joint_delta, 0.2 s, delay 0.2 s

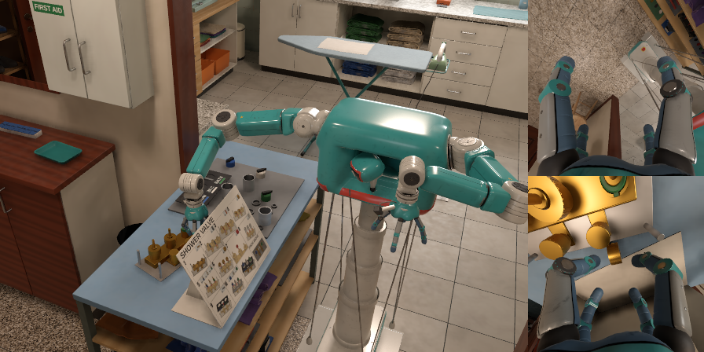R joints 11 81 -29 88 89 -68 -104, 358 -559 112, 4 13 -99, -30 95 11, 58, tips 0 -36 123, 36 0 123, 0 36 124, -36 0 124. L joints 87 49 -59 110 -79 102 -10, 396 141 390, 0 0 -100, 0 -100 0, 126, tips 0 73 123, 73 0 123, 0 -73 123, -73 0 123. Torso joints 563. Base. Camera 1620 230 1348, -77 -33 -55, -41 91 2

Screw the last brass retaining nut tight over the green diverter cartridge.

R522455475484460506518499t500500500i500500500m500500500r500500500 Lr500500500 B500500500
